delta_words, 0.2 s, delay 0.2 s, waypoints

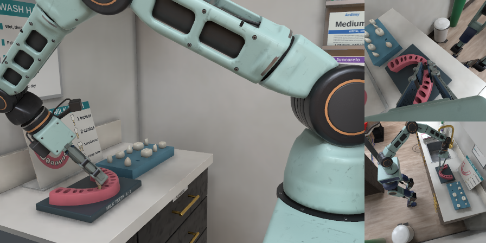R -210 288 742, 52 77 36, 58 -1 -81, 14. Base. Camera 1232, 0 21 98, 100 1 0

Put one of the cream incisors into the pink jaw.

R down 10 cw 1 close 6 B500500500
